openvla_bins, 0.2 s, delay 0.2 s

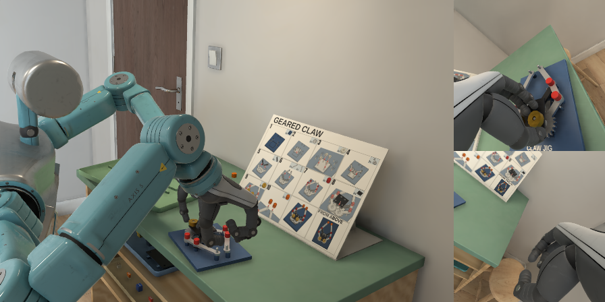R 4 155 734, -4 95 30, 90 -10 43, 8, tips 18 30 107, 18 63 108, 6 43 74. L -84 177 1151, -4 95 30, -84 -19 51, 30, tips 15 -24 124, 24 -69 125, 6 -69 125. Base. Camera 574, 5 -95 -30

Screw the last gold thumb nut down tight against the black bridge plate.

128 128 128 128 128 128 21 128 128 128 128 128 128 128 128 128 128 128 128 128 128 128 57 128 124 128 128 131 128 128 133 128 128 128 128
